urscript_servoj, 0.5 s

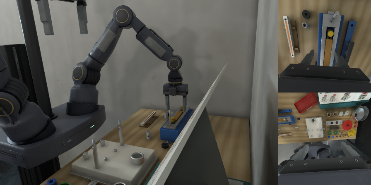R joints -36 5 -8 75 -18 108 23, 360 -182 478, 0 0 -100, 0 -100 0, 110. L joints -3 37 -24 94 -7 46 79, 486 323 98, 0 0 -100, 100 -1 0, 70. Torso joints 552. Base. Camera 764 -595 445, -44 86 -26, 90 44 -7
servoj([-0.6218, 0.0940, -0.1404, 1.3158, -0.3125, 1.8856, 0.4060]) # right
rq_move(0) # right
servoj([-0.0538, 0.6515, -0.4104, 1.6384, -0.1266, 0.8037, 1.3760]) # left
rq_move(92) # left
set_torso([0.552])
set_base([0.000, 0.000, 0.0000])

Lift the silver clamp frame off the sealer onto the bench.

servoj([-0.6222, 0.0934, -0.1401, 1.3148, -0.3121, 1.8871, 0.4062]) # right
servoj([-0.0513, 0.7339, -0.3961, 1.6111, -0.1095, 0.7534, 1.3986]) # left
set_base([0.000, 0.000, 0.0001])
